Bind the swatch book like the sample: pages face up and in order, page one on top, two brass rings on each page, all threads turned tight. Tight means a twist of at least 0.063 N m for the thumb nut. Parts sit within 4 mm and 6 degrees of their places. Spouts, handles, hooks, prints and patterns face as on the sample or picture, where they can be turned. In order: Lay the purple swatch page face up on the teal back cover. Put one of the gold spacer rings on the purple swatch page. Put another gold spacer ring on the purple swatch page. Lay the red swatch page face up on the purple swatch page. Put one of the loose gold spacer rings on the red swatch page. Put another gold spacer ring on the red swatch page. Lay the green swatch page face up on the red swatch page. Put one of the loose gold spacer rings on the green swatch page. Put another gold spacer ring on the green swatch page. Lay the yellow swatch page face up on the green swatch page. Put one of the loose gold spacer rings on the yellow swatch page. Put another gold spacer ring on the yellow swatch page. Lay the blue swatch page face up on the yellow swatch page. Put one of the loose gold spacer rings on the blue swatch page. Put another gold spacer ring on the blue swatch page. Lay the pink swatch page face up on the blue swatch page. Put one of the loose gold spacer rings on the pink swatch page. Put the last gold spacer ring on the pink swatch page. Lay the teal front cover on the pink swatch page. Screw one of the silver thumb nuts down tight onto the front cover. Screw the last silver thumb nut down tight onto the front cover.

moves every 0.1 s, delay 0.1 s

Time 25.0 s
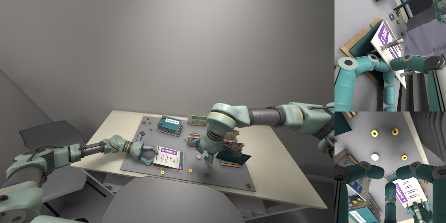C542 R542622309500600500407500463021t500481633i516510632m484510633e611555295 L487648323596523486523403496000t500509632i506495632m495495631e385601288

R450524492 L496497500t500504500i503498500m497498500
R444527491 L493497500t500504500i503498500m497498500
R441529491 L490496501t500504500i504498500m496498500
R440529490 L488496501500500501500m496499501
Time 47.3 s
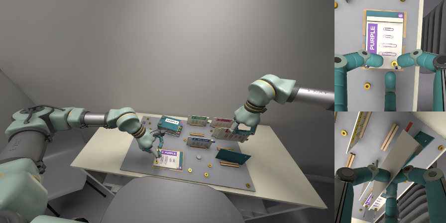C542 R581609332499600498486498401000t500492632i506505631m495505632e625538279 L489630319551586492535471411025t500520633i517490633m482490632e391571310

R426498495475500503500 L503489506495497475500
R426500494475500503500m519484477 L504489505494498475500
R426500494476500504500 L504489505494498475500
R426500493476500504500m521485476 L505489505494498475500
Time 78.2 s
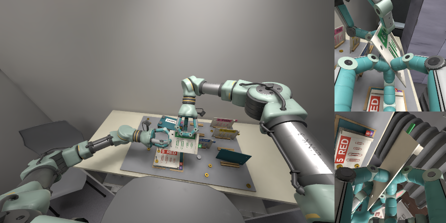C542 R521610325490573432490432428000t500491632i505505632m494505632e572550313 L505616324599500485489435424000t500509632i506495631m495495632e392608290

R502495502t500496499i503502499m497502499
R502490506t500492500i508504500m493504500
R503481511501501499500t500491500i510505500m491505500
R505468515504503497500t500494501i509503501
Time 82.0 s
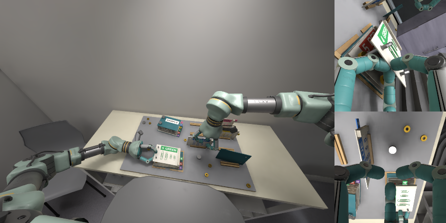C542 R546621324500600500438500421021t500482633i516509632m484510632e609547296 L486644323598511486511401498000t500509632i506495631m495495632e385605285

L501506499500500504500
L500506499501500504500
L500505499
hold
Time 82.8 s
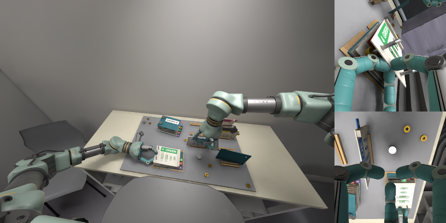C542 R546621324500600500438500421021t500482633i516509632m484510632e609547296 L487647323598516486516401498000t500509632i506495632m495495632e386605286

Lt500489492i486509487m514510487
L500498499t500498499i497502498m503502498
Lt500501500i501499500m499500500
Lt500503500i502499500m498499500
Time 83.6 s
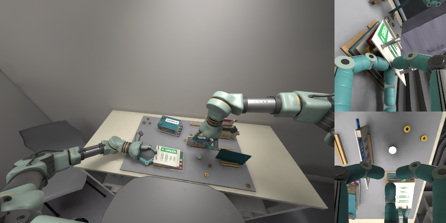C542 R546621324500600500438500421021t500482633i516509632m484510632e609547296 L485647323598516486516401498008t500514632i509493632m491493632e385604286

R468507504 L477494503502500504500i502499500m497499500
R453510506 L468491505504501508500t500503500i505499501m495498500
R441513508 L462488507508502514500t500504500i505499501m495498500
R435514509 L460487508510502519500
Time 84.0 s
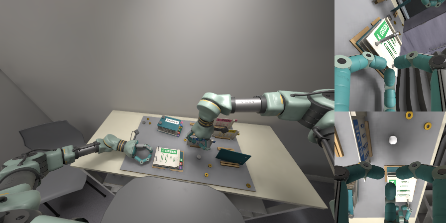C542 R536624326500600500438500421021t500482633i516509632m484510632e602549301 L478645324597521486521402495015t500516632i513492632m487492632e382601285

R432515509 L460486508512503523500
R432515509 L461485508513504524500
R432515508 L461485508513505525500m499500500
R432515508 L461485508512505525500
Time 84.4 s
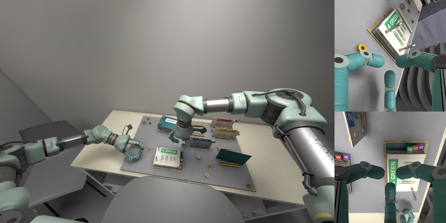C542 R515629329500600499438500421021t500482633i516509632m484510632e584553310 L465642327588545487542411483021t500518632i516491633m484490632e375588284

R431515509 L461485508512505525500
R431515509 L461485508511506525500
R431515509 L461485509511507526500e493469501
R433517508 L461485509511507526500
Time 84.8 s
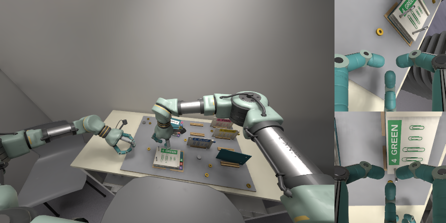C542 R494634332500600499438500421021t500482633i516509632m484510632e563558314 L452639330573568489563428469021t500518632i516491633m484490632e370576283

R441525507 L462486508510508526500
R452533506501500501500 L462486508510508526500
R469534503 L463486508509509526500
R484530501 L462486508508509526500
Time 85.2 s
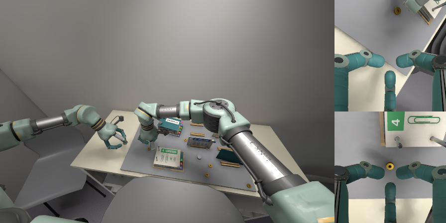C542 R475642335500600499438500421021t500482633i516509632m484510632e542565313 L440635333550586493576452457021t500518632i516491633m484490632e369568282

R495519500 L462486509507509526500
L463486508507509526500
L463487508506509526500
L465488507506509525500
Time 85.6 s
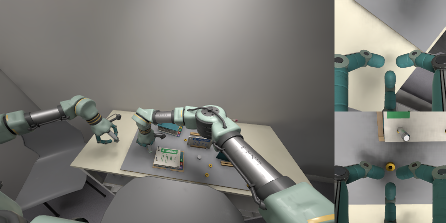C542 R473648335500600500438500421021t500482633i516509632m484510632e537570311 L427632336524597496581478446021t500518632i516491633m484490632e369563283

R501499498 L471489506504507521500
L478491504503506516500
hold
L494497500
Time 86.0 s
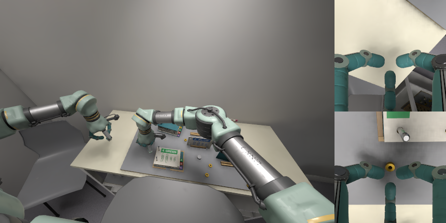C542 R473649335500600500438500421021t500482633i516509632m484510632e537571311 L417629338503600500579498439021t500518632i516491633m484490632e369560285

L499498500
hold
hold
hold
R501506499
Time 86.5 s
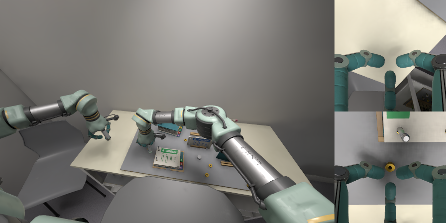C542 R473649335500600500438500421021t500482633i516509632m484510632e537571311 L416629338500600500579500438021t500518632i516491633m484490632e370559286

R501513499
R501518499 L506501503500499500500
R500518499t500504500i497498500m503498500 L513503510
R501512499i496498500m504497500 L525508522500498500500
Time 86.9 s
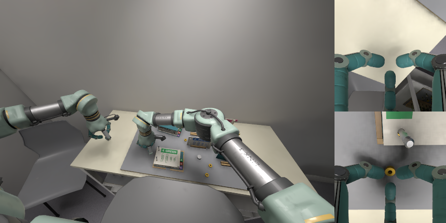C542 R473653335500600500438500421021t500482633i516509632m484510632e537573311 L417629339500600500579500438021t500518632i516491633m484490632e370559286

R501507498t500504500 L537512532500497501500
Rt500504500i496498500m504498500 L546515540500496501500
R501500499t500504500i496498500m504498500 L551517544501495500500
Rt500500499i499499499m501499499 L552518546501495500500
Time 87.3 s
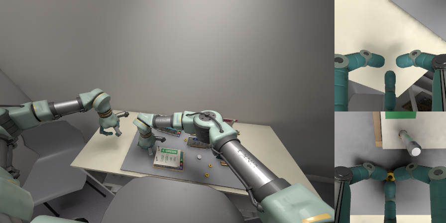C542 R473655335500600500438500421012t500486633i512507633m487507633e536575310 L427633349500600499581500441021t500518632i516491633m484490632e378561297

Rt500501498i496498497m504498497 L552518546501495500500
Ri496497496m504497496 L552518546500495500500
R501498499t500502498 L552518546501495500500
R502492499t500502499i496498498m504498498 L553518546501495500500
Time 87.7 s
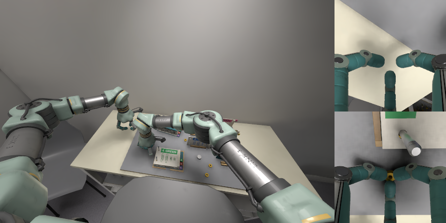C542 R472655335500600500438500421011t500486632i512506632m488507632e536575310 L443639364500600499584500446021t500518632i516491633m484490632e394566311

R504482498t500503499m504498498 L553518546501495500500
R511465495t500502499i497499499m503499499 L552517545501495500500
R520452492 L549516542501495500500
R531446488m503498498 L540513534
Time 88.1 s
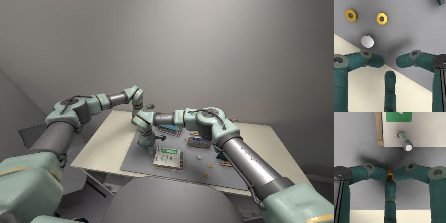C542 R474650334500600500438500421011t500486632i512507632m488507632e537572311 L459645378500600499587500450021t500518632i516491633m484490632e415570322

R539450485 L530509524501497500500
R538463485i497498498 L517504513
R530477487t500502498i496498497m504497497 L508501506
R519489491t500503498
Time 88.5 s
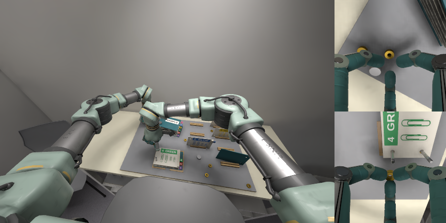C542 R484635331499600500438500421011t500486632i512506632m488507632e550561314 L467649386500600499588500453021t500518632i516491633m484490632e432573326

Rt500502499i497499498m503498498
hold
hold
hold
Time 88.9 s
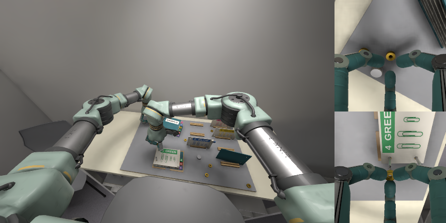C542 R488634329500600500438500421011t500486632i512506632m488507632e555559314 L468649387500600500588500453021t500518632i516491633m484490632e434574327

hold
hold
hold
L501497497
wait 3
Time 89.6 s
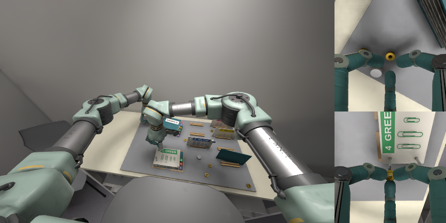C542 R488634329500600500438500421011t500486632i512506632m488507632e555559314 L468649387500600500588500453021t500518632i516491633m484490632e433574327

hold
R501500498
R501502498
R500505498
R500506499
R500507499
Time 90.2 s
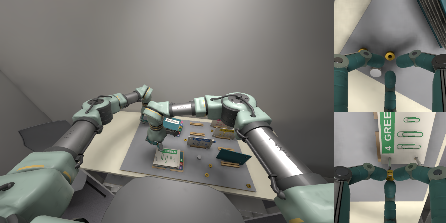C542 R488635329500600500438500421011t500486632i512506632m488507632e555560314 L468649387500600500588500453021t500518632i516491633m484490632e433573327

R501507499
R501507498
R501507498
R501506498
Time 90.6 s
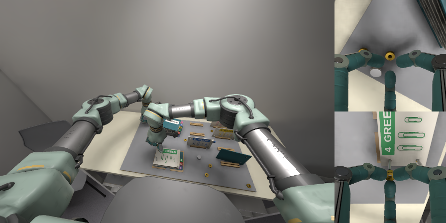C542 R488637329500600500438500421011t500486632i512506632m488507632e555562314 L468649387500600500588500453021t500518632i516491633m484490632e433573327

R501507499
R501506499
R501506499
hold
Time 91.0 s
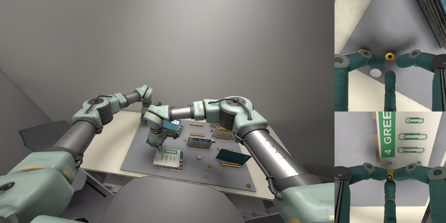C542 R488640329500600500438500421011t500486632i511507632m488507632e554563314 L468649387500600500588500453021t500518632i516491633m484490632e433573327

hold
R500500499
hold
hold
hold
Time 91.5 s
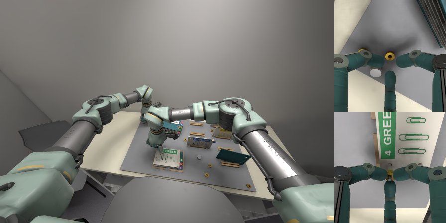C542 R488641329500600500438500421011t500486632i511507632m488507632e554564314 L468649387500600500588500453021t500518632i516491633m484490632e433573327

R501502498 L500506498
R501507498 L500513498
R501514498 L500518498500501500500
R501519499 L500517498t500496500i496502500m503502500
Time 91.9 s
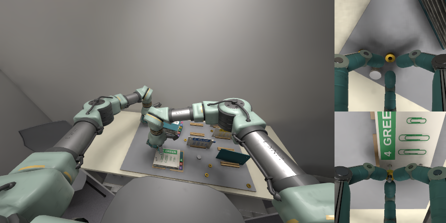C542 R488642329500600500438500421011t500486632i511507632m488507632e554565314 L468651387500600500588500453021t500518632i516491633m484490632e434574327

R501519499 L500512498t500495500i495503500m504503500
R501516499t500501499i499499499m502498498 L501506498
Ri500499500m501499500 Lt500496500i495503499m504503500
R501502499t500499500i501500500m499500500 Lt500501500i499500499m502501500
